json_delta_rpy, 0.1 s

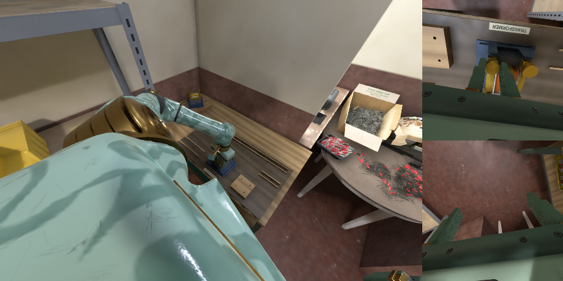R 370 -187 1086, 0 -1 -100, 0 100 -1, 110. L 317 401 926, -1 0 -100, -15 99 0, 23. Base. Head 60 48. Camera 62 68 1547, 34 58 -74, 86 -51 0

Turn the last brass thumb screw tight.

{"left": {"position": {"x": -0.1, "y": 0.5, "z": -0.1}, "rotation": {"roll": 0.0, "pitch": 0.1, "yaw": -12.9}, "grip": 0.00}}
